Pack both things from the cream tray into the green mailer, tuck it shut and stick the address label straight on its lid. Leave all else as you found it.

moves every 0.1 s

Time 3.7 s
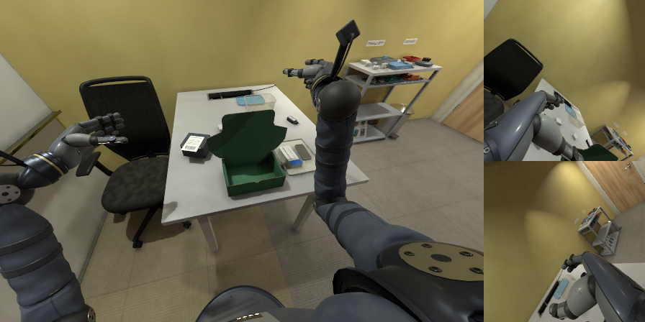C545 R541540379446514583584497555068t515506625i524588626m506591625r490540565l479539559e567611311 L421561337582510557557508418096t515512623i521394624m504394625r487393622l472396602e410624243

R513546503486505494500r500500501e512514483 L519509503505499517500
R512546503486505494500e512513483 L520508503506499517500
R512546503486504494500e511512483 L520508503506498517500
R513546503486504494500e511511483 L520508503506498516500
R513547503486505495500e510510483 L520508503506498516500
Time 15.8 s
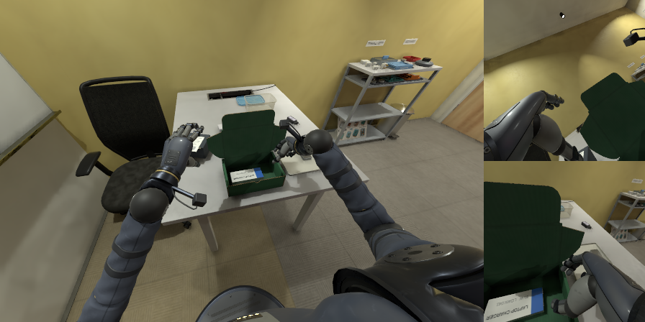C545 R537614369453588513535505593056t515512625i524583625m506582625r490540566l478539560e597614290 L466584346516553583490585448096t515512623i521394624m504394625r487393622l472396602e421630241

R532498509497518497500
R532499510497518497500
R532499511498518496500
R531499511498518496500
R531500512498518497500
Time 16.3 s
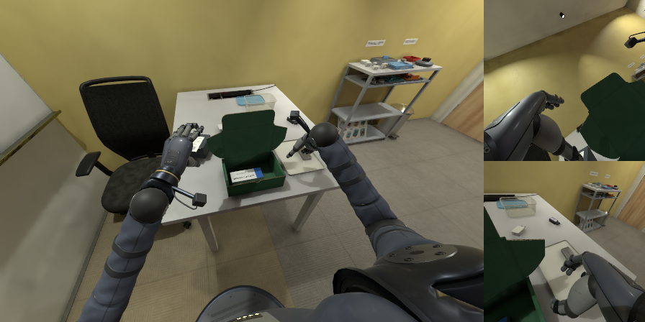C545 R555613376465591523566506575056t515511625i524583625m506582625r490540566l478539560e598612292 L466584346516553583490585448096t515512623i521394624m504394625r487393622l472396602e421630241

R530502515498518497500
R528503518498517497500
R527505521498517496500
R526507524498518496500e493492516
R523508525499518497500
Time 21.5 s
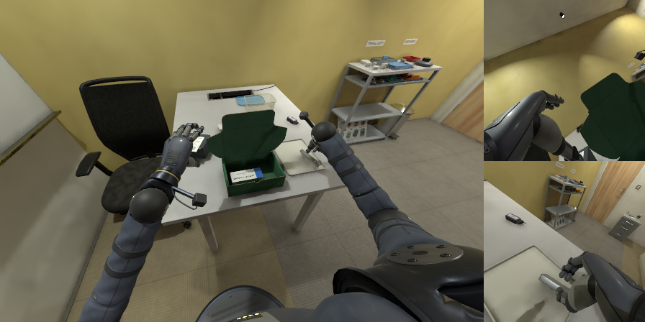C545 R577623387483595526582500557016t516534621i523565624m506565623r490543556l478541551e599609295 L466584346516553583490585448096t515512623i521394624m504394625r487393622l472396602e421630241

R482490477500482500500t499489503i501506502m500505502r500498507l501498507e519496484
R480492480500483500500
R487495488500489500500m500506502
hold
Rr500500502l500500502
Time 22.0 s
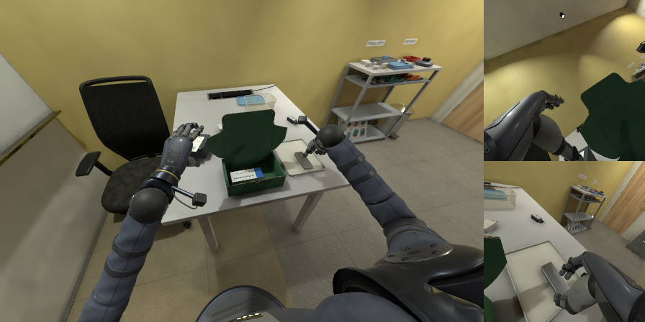C545 R571619379478595522569499572034t515522625i524571626m506571625r490541563l479539558e606607289 L466584346516553583490585448096t515512623i521394624m504394625r487393622l472396602e421630241

R500500500500500500500r500500502
R500501500500502500500t500492500i500508500m500508500r500500502
R501502502499504500500t500488500i500512500m500512500
R503504505498508500500r500499501
R505507507498512500500
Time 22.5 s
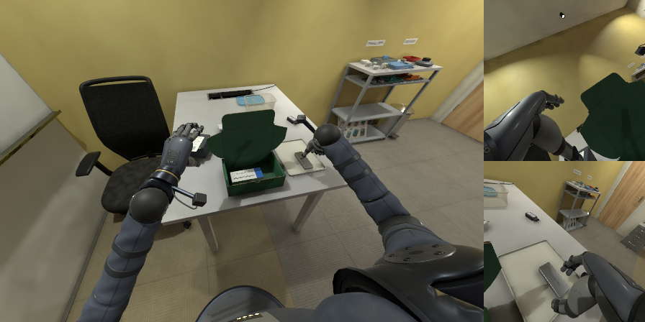C545 R572621381480595522576500566056t515511625i524583626m507583625r490541566l478539559e604608291 L466584346516553583490585448096t515512623i521394624m504394625r487393622l472396602e421630241

R506508508498514500500
R506509509497516500500
R506509510497517499500
R506509510497516499500
R506509509497515500500
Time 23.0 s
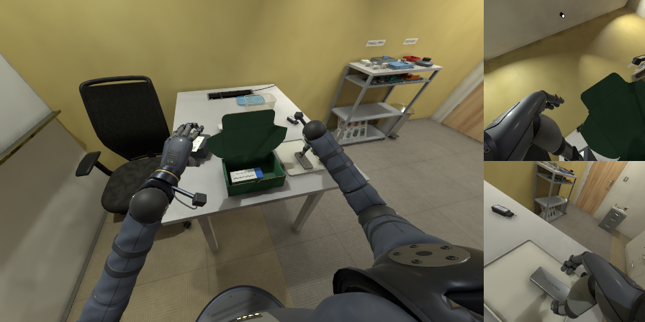C545 R575626386487597522590503543058t515510625i524583626m507583625r490540566l478539559e595609298 L466584346516553583490585448096t515512623i521394624m504394625r487393622l472396602e421630241

R506508508498515500500
R504507506498512499500
R503504504499508499500
R501502502
R500501500500501500500
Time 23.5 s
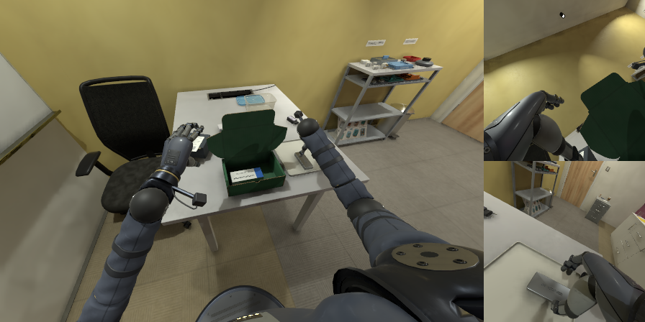C545 R577629389491597521597503525058t515510625i524583626m507583625r490540566l478539559e589609303 L466584346516553583490585448096t515512623i521394624m504394625r487393622l472396602e421630241

R500500500
hold
hold
R500503500
R499507501
R498513503
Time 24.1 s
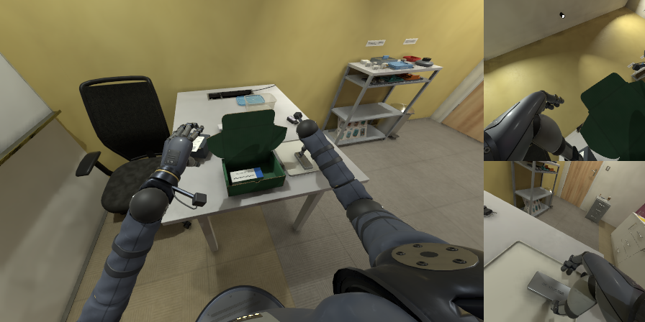C545 R577631389491597521597503525058t515510625i524583626m507583625r490540566l478539559e588610303 L466584346516553583490585448096t515512623i521394624m504394625r487393622l472396602e421630241

R498519504
R498521504500499500500
R498519504e499502498
R498513503
R499507501
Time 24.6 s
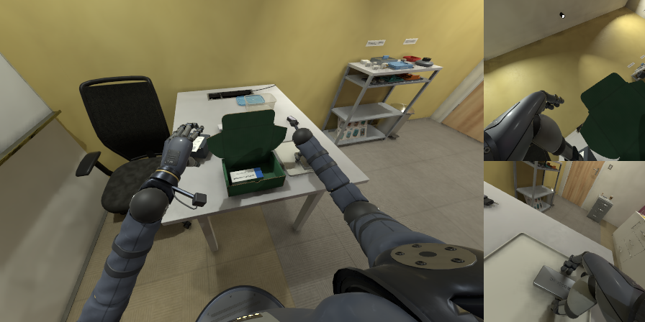C545 R576640391491597521597503526058t515510625i524583626m506583625r490540566l478539559e587612302 L466584346516553583490585448096t515512623i521394624m504394625r487393622l472396602e421630241

R499504500
hold
R500503500
Rt500507500i500495500m500495501
Rt500508500i500492500m500492501
Rt501508499i500497499m500497500
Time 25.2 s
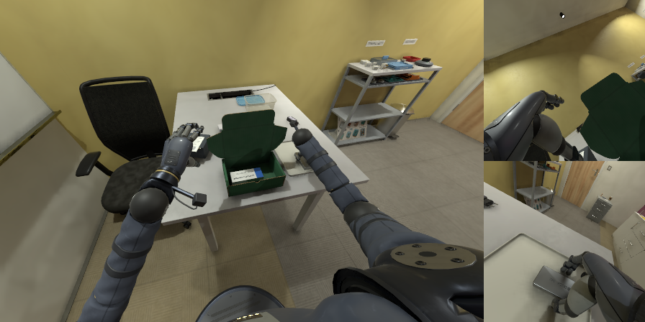C545 R576640391492597522597503525050t515515625i524579626m507581625r490540566l478539559e587612302 L466584346516553583490585448096t515512623i521394624m504394625r487393622l472396602e421630241

Rt501516498i499494499m499492499r500500497l501500498
Rt502524495i499490498m499489498
Rr500500497l501500497
Rt502519495i499488498m499488498r500500497
Rt501520495i499487498l501500498
Rr500500497l500500498
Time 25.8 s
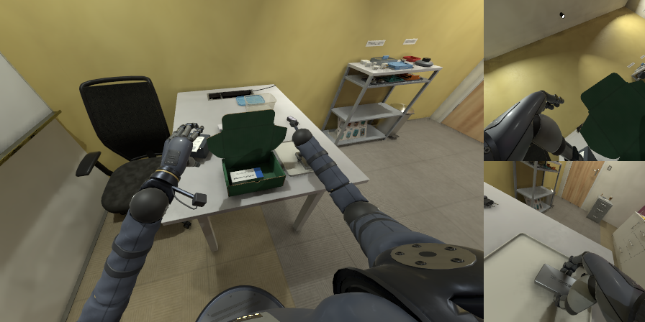C545 R576640391492597522597503526038t515523624i523577625m506577624r490540562l479539556e587612302 L466584346516553583490585448096t515512623i521394624m504394625r487393622l472396602e421630241

Rm500488498r500500497l500500498
hold
R499501500r500501497l500501498
R499498500
R499494499499499501500
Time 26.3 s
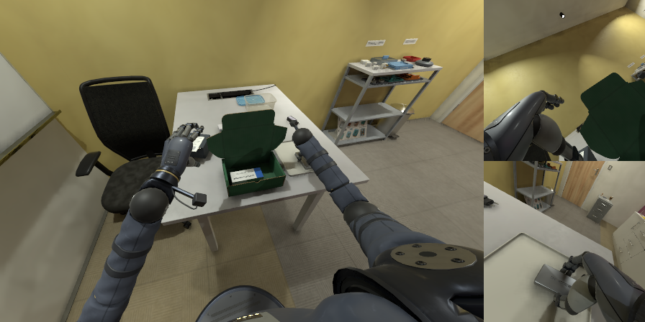C545 R576640391491597521597503526038t515522624i523576625m507576625r490541557l478540553e587612302 L466584346516553583490585448096t515512623i521394624m504394625r487393622l472396602e421630241

R500487497500497500500t501516496i500491499m499491498r500501499l500501498
R501480494500494500500t501513497i500492499m499493498
R501476490500490500500t501514497r500501499l500501499
R501476488500486500500t502517496i499491499m500491498r500501499
R499478486500484500500t502519495i499490498m500490497
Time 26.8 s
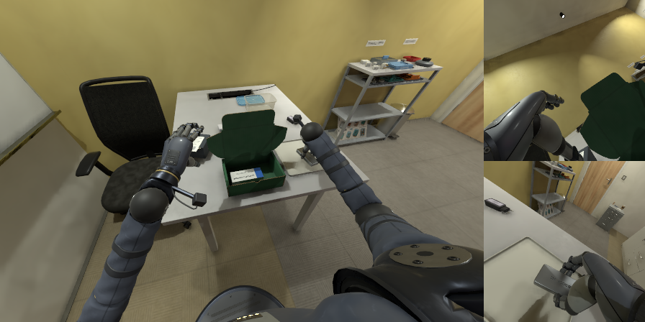C545 R576629386488597519590503543039t515522624i524576625m506576625r490542556l478541551e593610299 L466584346516553583490585448096t515512623i521394624m504394625r487393622l472396602e421630241

R494480484500482500500t502521494i499489498r499502499
R489482483500482500500t502521495
R486485484500482501500e517494490
R482488485500481501500
R479490485500481500500
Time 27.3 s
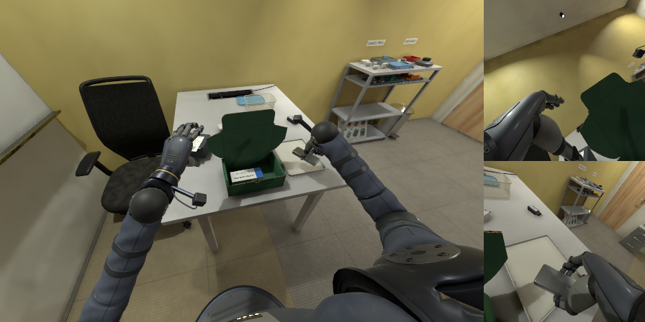C545 R568620377481597514570503572038t515522624i524575625m507576625r489543556l478542551e603607293 L466584346516553583490585448096t515512623i521394624m504394625r487393622l472396602e421630241

R475491487500482500500
R472493489499482500500
R468495490499482500500
R465495491500482501500t502520495i499490498
R463496492500482501500
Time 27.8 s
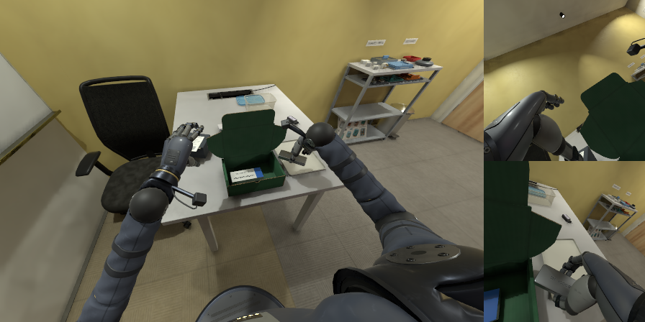C545 R551617371478597506541503591038t515522624i524575625m507576625r489543556l478542551e602607293 L466584346516553583490585448096t515512623i521394624m504394625r487393622l472396602e421630241

R462497493500482500500
R461499493500481500500
R459500494500481500500
R457501494500482501500
R457501495500482501500
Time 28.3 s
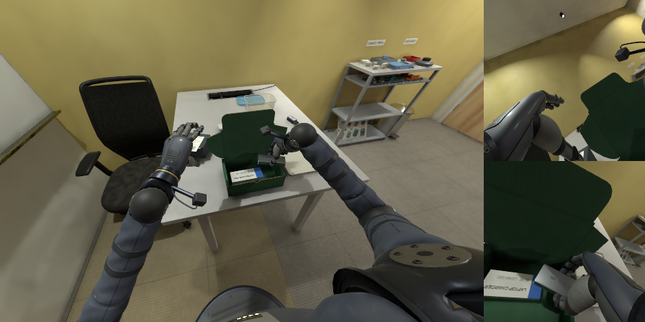C545 R528617367477597498507504600038t515522624i523575625m507576625r489543556l478542551e595609299 L466584346516553583490585448096t515512623i521394624m504394625r487393622l472396602e421630241

R456502495500482500500
R457503496500483500500
R461503496500485501500
R469502496500487501500
R479501497501491500500
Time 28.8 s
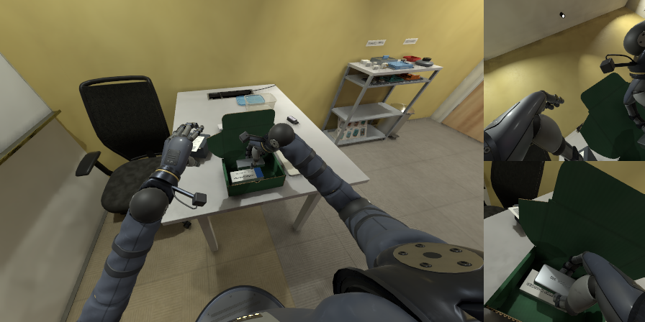C545 R508619364479597492478504597038t515522624i523575625m507576625r489543556l478542551e583610305 L466584346516553583490585448096t515512623i521394624m504394625r487393622l472396602e421630241

R487500499501495500500
R494500499
hold
R500500500500500501500
hold
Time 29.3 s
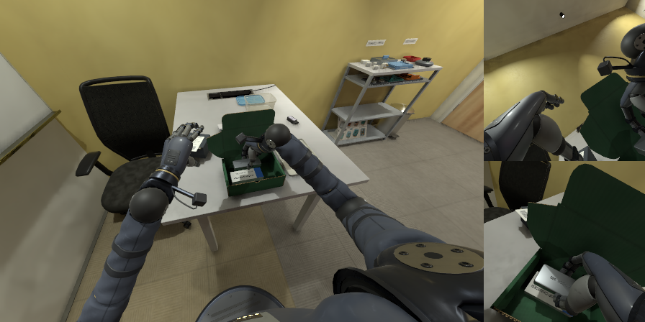C545 R505619364479597491475503597038t515522624i523575625m507576625r489543556l478542551e581611306 L466584346516553583490585448096t515512623i521394624m504394625r487393622l472396602e421630241

hold
R500504500
R500509500
R501517500e505502494
R501522500
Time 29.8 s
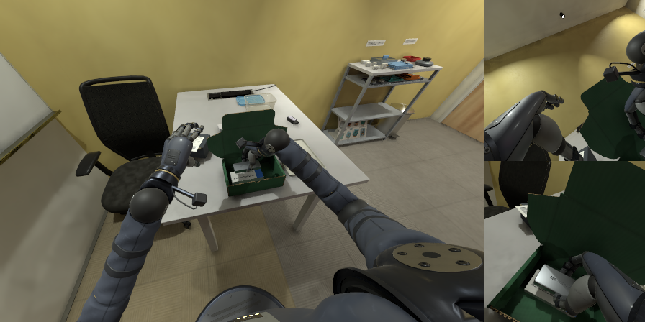C545 R506625364479597491475503597038t515522624i523575625m507576625r489543556l478542551e583612304 L466584346516553583490585448096t515512623i521394624m504394625r487393622l472396602e421630241

R500524500
R500523500
R500517500
R500511500
R500506500
